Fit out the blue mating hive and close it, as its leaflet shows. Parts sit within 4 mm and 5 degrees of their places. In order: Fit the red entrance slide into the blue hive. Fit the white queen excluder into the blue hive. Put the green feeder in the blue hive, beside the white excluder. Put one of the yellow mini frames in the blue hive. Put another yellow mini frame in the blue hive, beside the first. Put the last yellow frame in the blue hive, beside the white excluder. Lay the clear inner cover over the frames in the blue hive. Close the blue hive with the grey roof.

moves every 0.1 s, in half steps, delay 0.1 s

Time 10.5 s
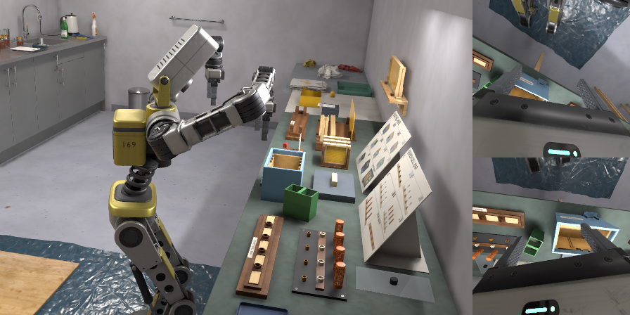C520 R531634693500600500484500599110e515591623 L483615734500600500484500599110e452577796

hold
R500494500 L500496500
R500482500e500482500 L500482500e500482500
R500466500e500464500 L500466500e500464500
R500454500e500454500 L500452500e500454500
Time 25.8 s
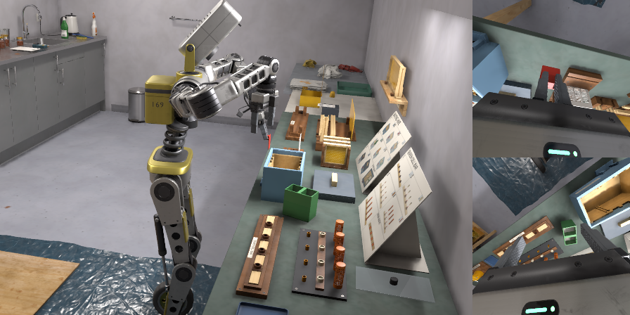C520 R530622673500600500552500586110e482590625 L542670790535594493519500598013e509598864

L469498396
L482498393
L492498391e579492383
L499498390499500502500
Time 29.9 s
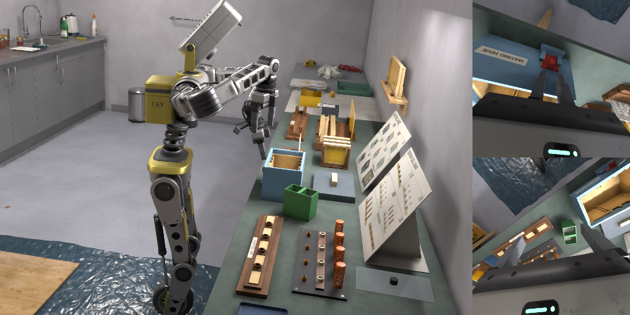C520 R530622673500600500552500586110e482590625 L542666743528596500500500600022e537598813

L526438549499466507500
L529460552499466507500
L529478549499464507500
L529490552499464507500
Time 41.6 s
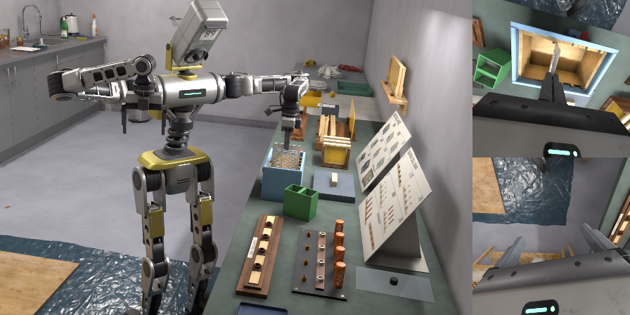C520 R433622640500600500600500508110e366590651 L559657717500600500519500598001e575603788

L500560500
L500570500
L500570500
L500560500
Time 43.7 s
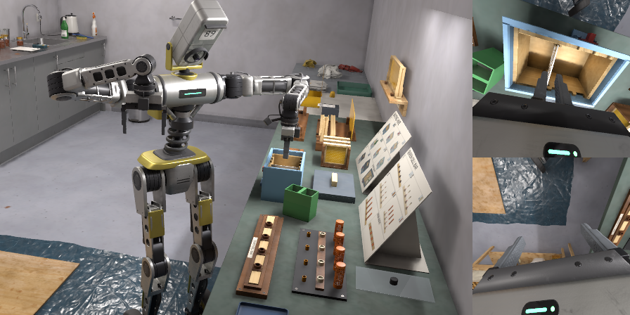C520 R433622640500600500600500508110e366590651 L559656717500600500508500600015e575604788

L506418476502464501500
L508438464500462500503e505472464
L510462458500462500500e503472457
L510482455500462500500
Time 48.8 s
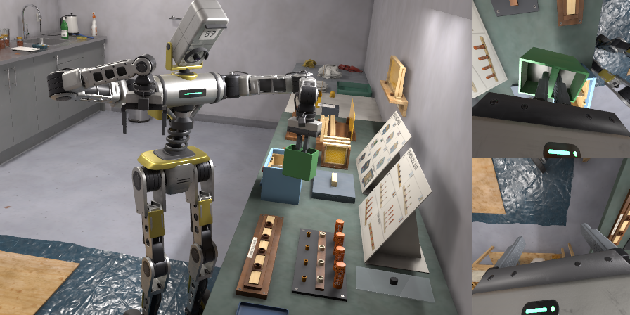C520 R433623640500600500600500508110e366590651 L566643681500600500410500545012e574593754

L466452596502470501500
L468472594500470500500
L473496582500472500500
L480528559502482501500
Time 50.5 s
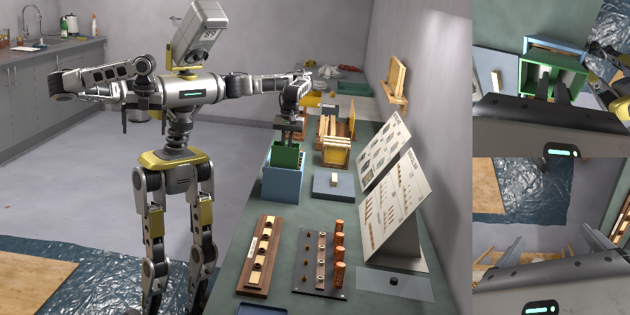C520 R433622640500600500600500508110e366590651 L557659707500600500402500519012e577600776

L499568502e501516496
L500568500e501514490
L500566500
L500556500
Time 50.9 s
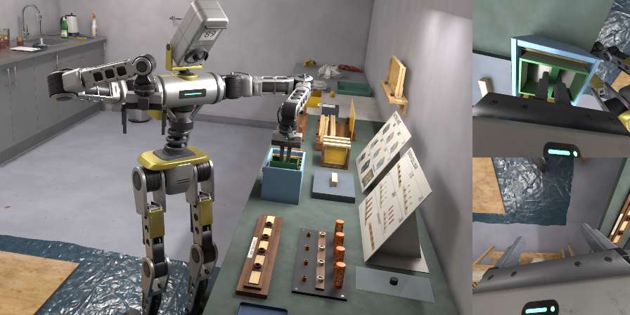C520 R433622640500600500600500508110e366590651 L557674707500600500402500519012e577604775

L499542502
L499524502
L500510500
hold
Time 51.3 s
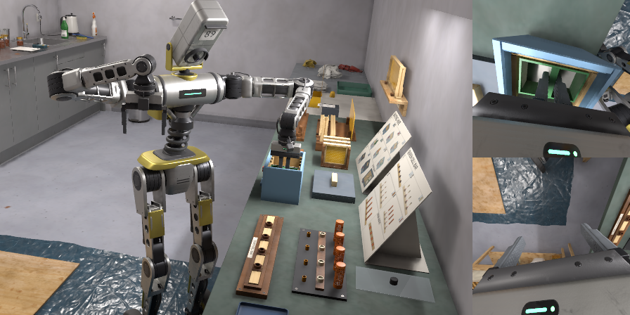C520 R433622640500600500600500508110e366590651 L557679707500600500402500519012e577607774

hold
hold
L500502500500502500512
hold
L499502502500500500500
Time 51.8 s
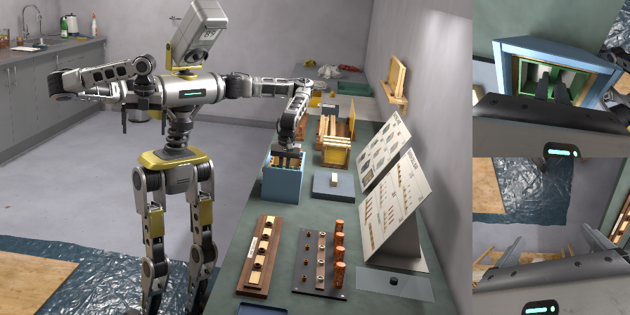C520 R433622640500600500600500508110e366590651 L557679707500600500402500520024e577607774

L499500502
L500488500
L500468500
L500450500
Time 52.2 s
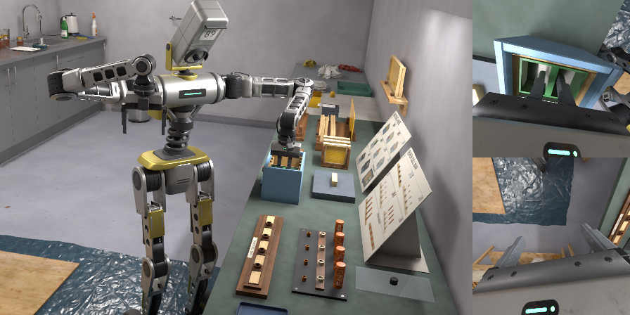C520 R433622640500600500600500508110e366590651 L557676707500600500402500519024e577606775

L500440500
L502430501500496500500
L506420508500486500500
L514422523500478500500
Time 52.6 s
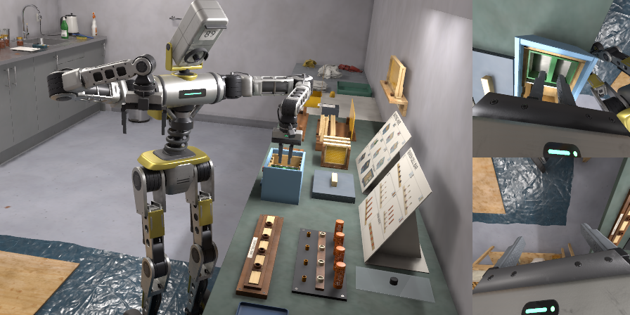C520 R433622640500600500600500508110e366590651 L557661708500600500401500515024e577602777

L528436541500474500500
L537460552502470501503
L537482552502464501500
L543498557500462500504
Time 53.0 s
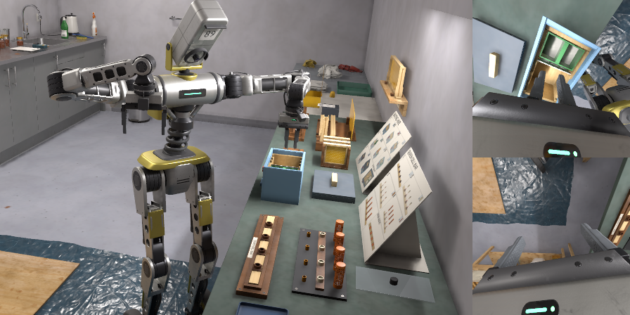C520 R433622640500600500600500508110e366590651 L565651719500600500401500489028e575601789

L554506572501462498500
L562510584501462498500
L564512588500464500500
L564512588500464500504
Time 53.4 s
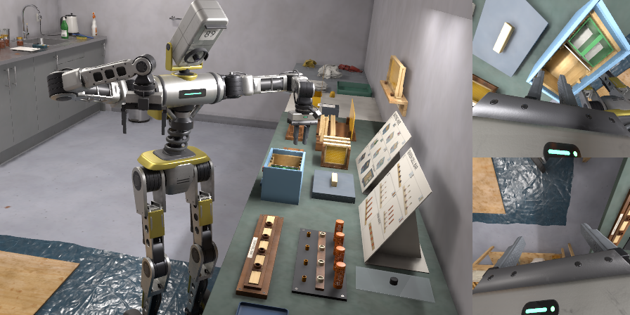C520 R433622640500600500600500508110e366590651 L577653734500600500406500465028e569606806

L564510588500462500500
L565510587501462498500e462522552
L565510587501462498500e464524543
L565510587500462500503e467520538
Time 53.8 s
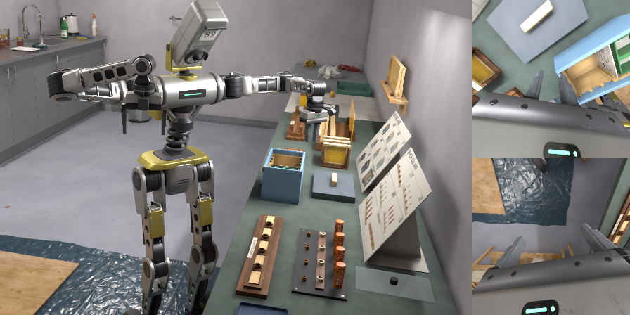C520 R433622640500600500600500508110e366591651 L591655753500600500420500441032e561611818

L565508587500464500500e472516529
L564510588501464498500
L564512588501462498500
L564510588501462498504
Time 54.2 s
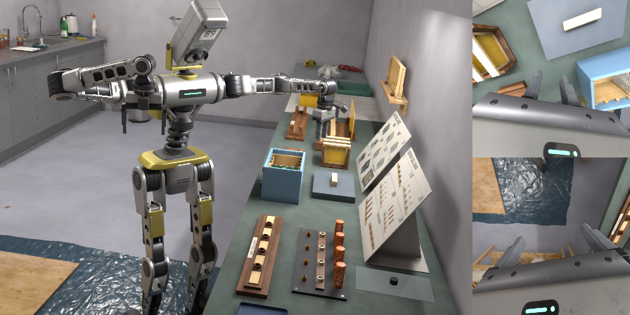C520 R433622640500600500600500508110e366590651 L606658774500600500442500419039e555613823

L565510587500462500500
L565510587500464500500
L565510587501464498500e509500492
L560510580501464498503e513502488
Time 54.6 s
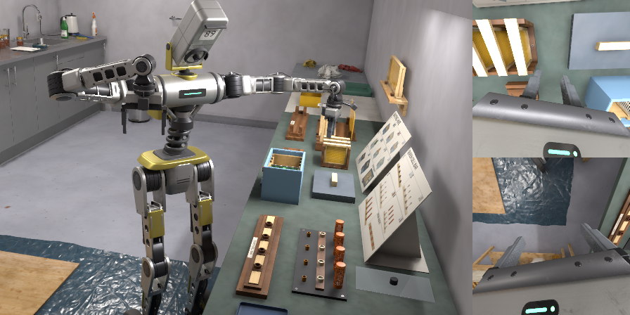C520 R433622640500600500600500508110e366590651 L620660793500600500467500406042e555613824

L551510566501464498500
L539518550501474498500
L526532531501488498500
L515534519
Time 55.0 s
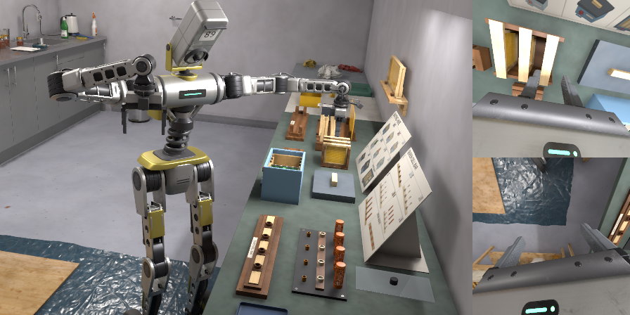C520 R433622640500600500600500508110e366591651 L628665802500600500482500402042e558612821

L508522507
L503510500
hold
hold
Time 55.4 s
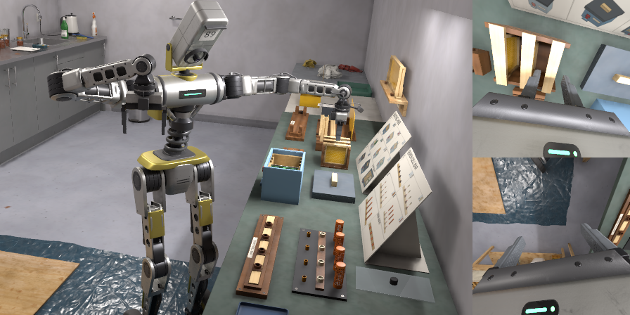C520 R433622640500600500600500508110e366591651 L628667803500600500481500402042e558612821

hold
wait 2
L497516500
L496532499
L497534500
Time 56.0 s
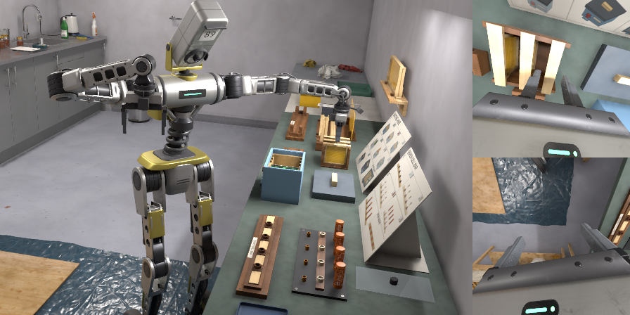C520 R433622640500600500600500508110e366591651 L628672803500600500481500402042e558612821

L500526500
L500516500
L500508500
hold
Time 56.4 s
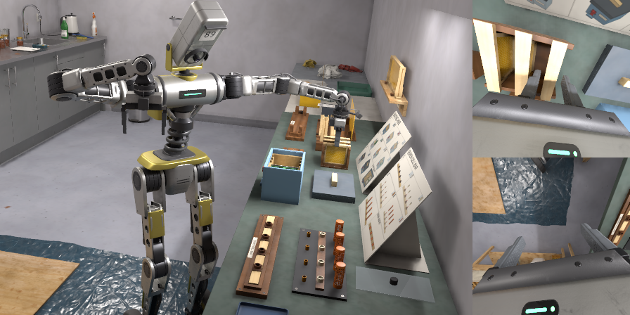C520 R433622640500600500600500508110e366591651 L628675803500600500481500402042e558612821

hold
L501500498500500500460
L501500498500500500460
L500500500500500500469
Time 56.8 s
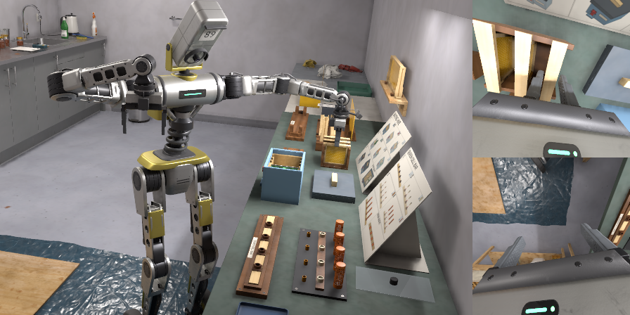C520 R433622640500600500600500508110e366591651 L628675803500600500481500402023e558612820

hold
L500496500
L500474500
L500450500
L500428500
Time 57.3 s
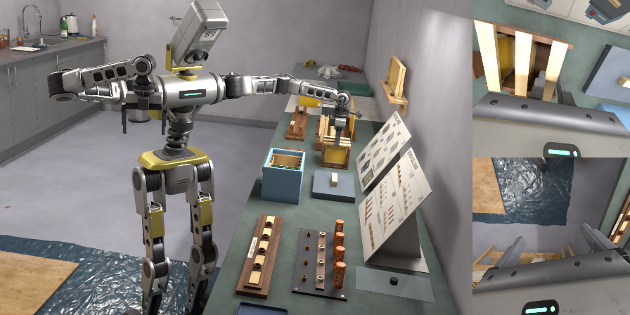C520 R433622640500600500600500508110e366591651 L628671803500600500481500402023e558612821

L500414500e504500495
L498406499e507500492
L494408495e508496491
L470428471
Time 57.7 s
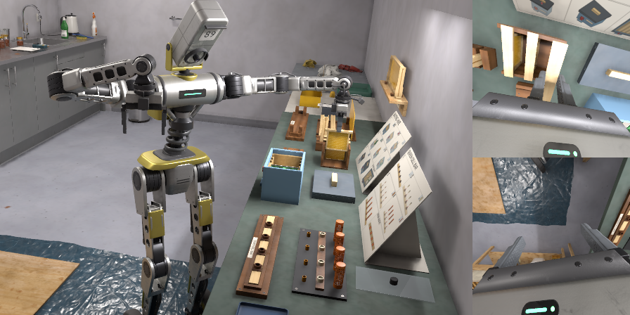C520 R433622640500600500600500508110e366590651 L628652803501600500481500402023e559611820

L444448445
L426470432
L420486424e473494527
L418494420e479478524
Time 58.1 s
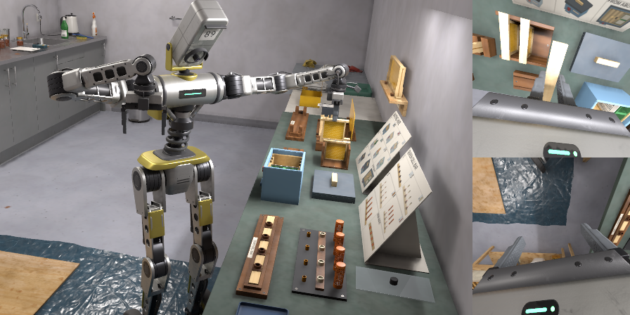C520 R433622640500600500600500508110e366590651 L613642789501600500481501402023e555611824

L416494420e484472518
Re500498500 L414494419e489474509
L415494417e497480500
L415494417e509492492
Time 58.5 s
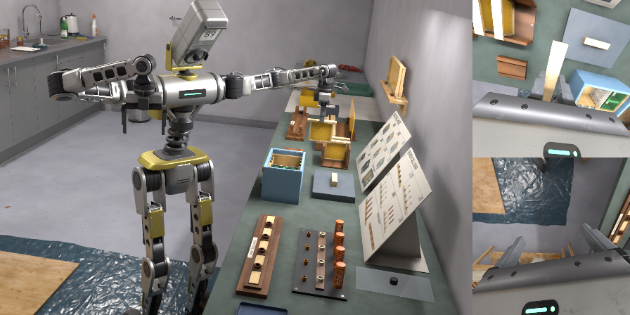C520 R433622640500600500600500508110e366590651 L598641775501600501481501402023e552606826

L415494417e519498482
L415492417e528500474
L414494419e535500464
L416494420
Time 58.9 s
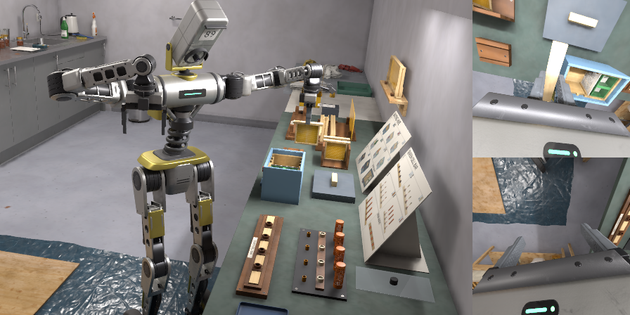C520 R433622640500600500600500508110e366590651 L578639756501600500481501402023e558606821

L420494424
L438502440
L458512460
L477514480
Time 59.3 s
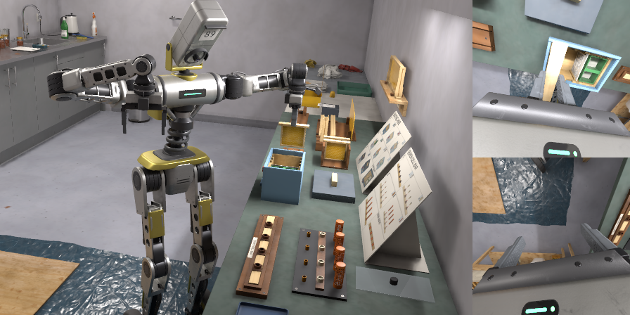C520 R433622640500600500600500508110e366590651 L565639743501600501481501402023e565606812

L491510492
L498506499
hold
hold
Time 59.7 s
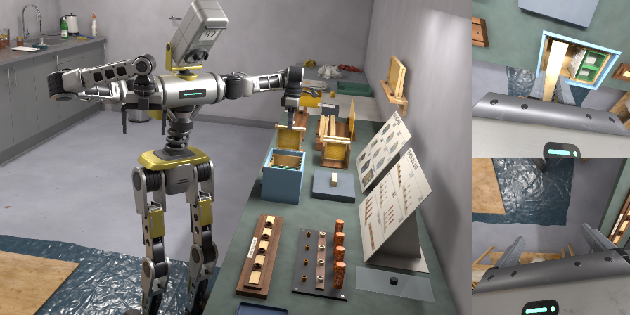C520 R433622640500600500600500508110e366590651 L564640742500600500481500402023e565606811

hold
hold
L498520499500502503500
L498542499
L498558499500502503500
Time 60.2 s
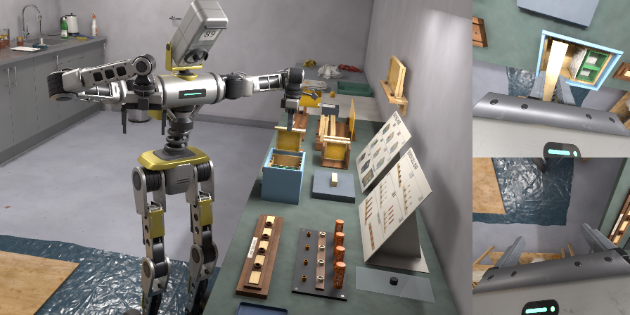C520 R433622640500600500600500508110e366590651 L563646742499600500480500402023e565606812

L500564500
L500568500
L500568500
L500568500
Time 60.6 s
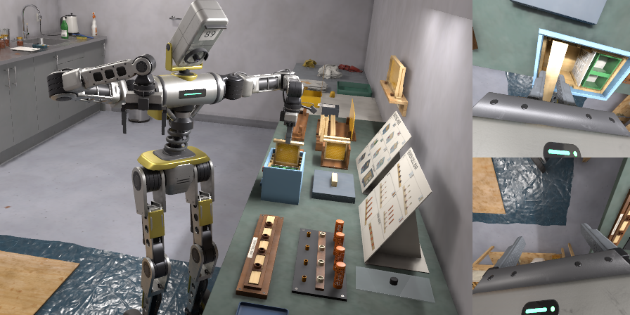C520 R433622640500600500600500508110e366590651 L563659742498600500480500402023e564606814

L499566502
L500554500
L500540500
L500524500
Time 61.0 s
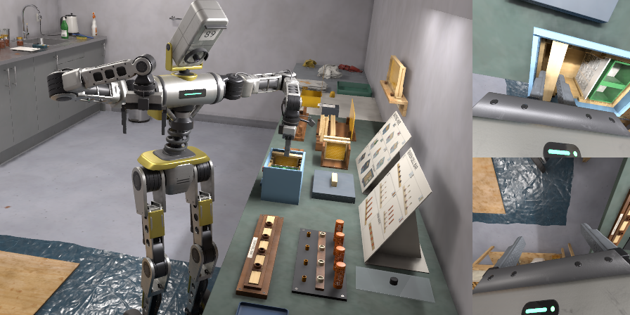C520 R433622640500600500600500508110e366590651 L563671742498600500480500402023e564606813

L500510500
hold
L500500500
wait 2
L500500500500500500510
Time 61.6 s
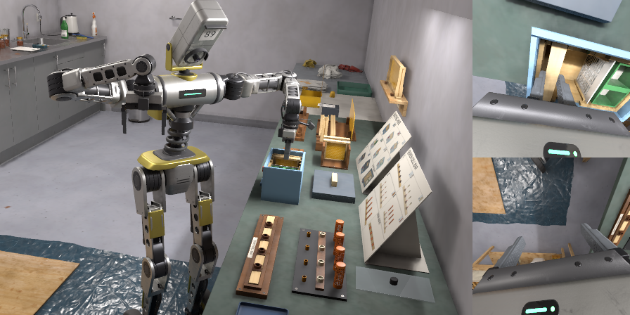C520 R433622640500600500600500508110e366590651 L563672742498600500480500402023e564606813

hold
L500498500
L500496503
L500484500
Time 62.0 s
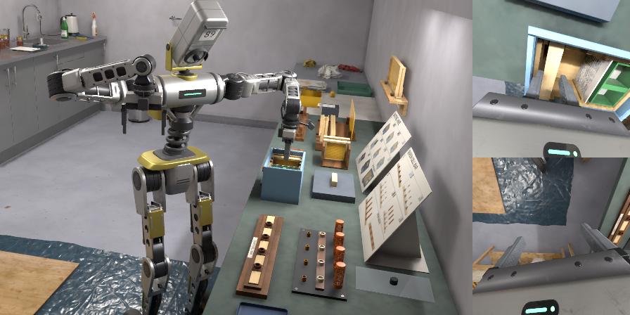C520 R433622640500600500600500508110e366590651 L563672741498600500480499402032e564606813

L499464502501500498493
L506448508
L518438522
L537450540500500500504e473496537
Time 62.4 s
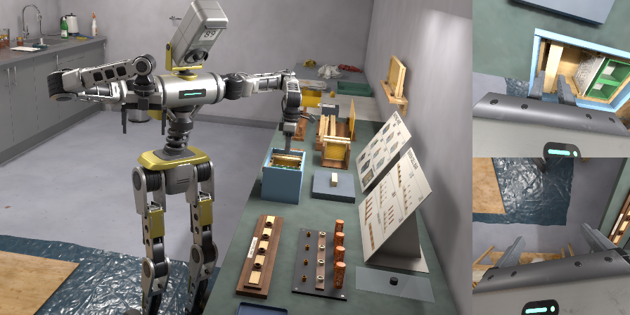C520 R433622640500600500600500508110e366590651 L565662744499600500480500402025e562605816

L556476563e459498547
L569496576502500501504e454494550
L572502582e455494545
L572504582500500500500e458498538
